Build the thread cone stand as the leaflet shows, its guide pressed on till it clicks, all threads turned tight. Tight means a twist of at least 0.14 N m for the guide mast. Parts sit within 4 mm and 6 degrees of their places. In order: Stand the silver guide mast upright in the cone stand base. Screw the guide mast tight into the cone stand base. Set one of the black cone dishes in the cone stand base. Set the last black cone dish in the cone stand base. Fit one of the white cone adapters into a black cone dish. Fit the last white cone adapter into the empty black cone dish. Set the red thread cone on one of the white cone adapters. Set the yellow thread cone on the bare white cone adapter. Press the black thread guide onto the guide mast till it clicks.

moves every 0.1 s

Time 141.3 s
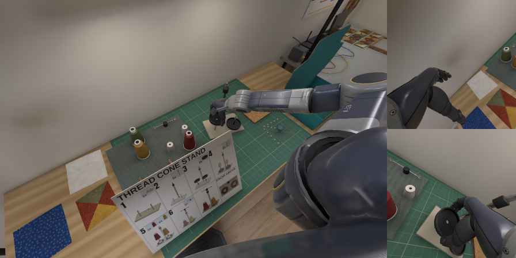C555 R527653381500600500461500592072t515504624i523591625m506590625r490543556l478541551e594561319 L370590291500600500539500408096t515512623i521394624m504394625r487393622l472396602e379585204 E477554

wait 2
R501500499
R501501499500500499500
R501503499
R500504499
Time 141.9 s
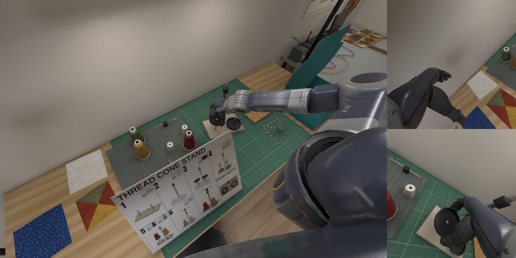C555 R527654381501600500461500592072t515504624i523591625m506590625r490543556l478541551e594562319 L370590291500600500539500408096t515512623i521394624m504394625r487393622l472396602e379585204 E477554

R500505499
R500505499
R500505499
R500504499
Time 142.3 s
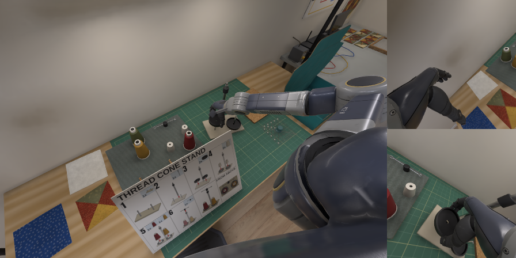C555 R527657381501600500461500592072t515504624i523591625m506590625r490543556l478541551e593564319 L370590291500600500539500408096t515512623i521394624m504394625r487393622l472396602e379585204 E477554

R500504499
R501504499
R500503499
R500501499
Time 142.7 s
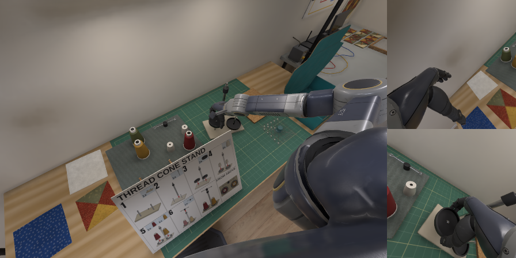C555 R527658381501600500461500592072t515504624i523591625m506590625r490543556l478541551e593566319 L370590291500600500539500408096t515512623i521394624m504394625r487393622l472396602e379585205 E477554

hold
hold
R500503499
R500509499
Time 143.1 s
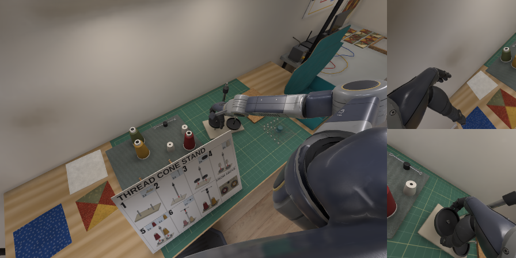C555 R527660381501600500461500592072t515504624i523591625m506590625r490543556l478541551e593567319 L370590291500600500539500408096t515512623i521394624m504394625r487393622l472396602e379585205 E477554

R500516499
R500521499
R500524499501500500500e494520500
R500523498
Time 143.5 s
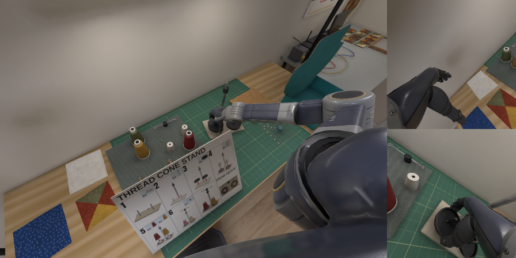C555 R527668381501600500461500592072t515504624i523591625m506590625r490543556l478541551e591574319 L370589291500600500539500408096t515512623i521394624m504394625r487393622l472396602e379585204 E477554

R500519498
R500514499
R500509499
R500505499
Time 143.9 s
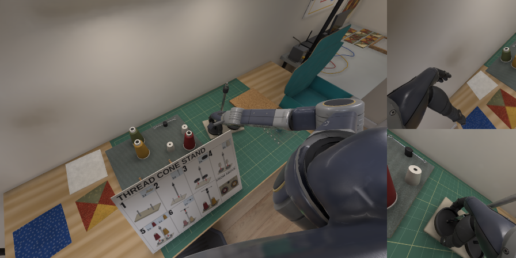C555 R527675381501600501461500592072t514504624i523591625m506590625r490543556l478541551e590579318 L370589291500600500539500408096t515512623i521394624m504394625r487393622l472396602e379585205 E477554

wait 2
Rt501514500i499492501m500494500
Rt500505500i500497500m500498500
Rt500499500i500501500m500501500
Rt500498500i500502500m500502500
Rt500497500i500503500m500503500
Rt501496500i500504500m500504500
Rt501490500i500507501m500510500r500498503l500500503
